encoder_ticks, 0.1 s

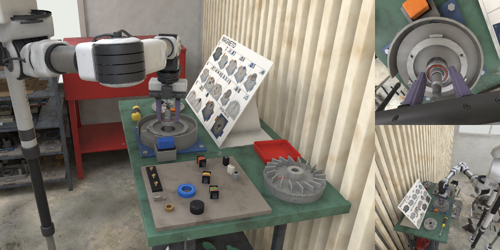R joints 46 99 -93 130 -85 82 -2, 586 120 69, 0 0 -100, 100 -7 0, 44. Torso joints 667. Base. Camera 636 -888 519, 1 90 -43, 100 0 2
2570,3173,990,3531,1079,2982,2025,44,667,0,0,2048

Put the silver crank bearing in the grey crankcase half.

2566,3161,962,3531,1051,2969,2029,34,667,0,0,2048
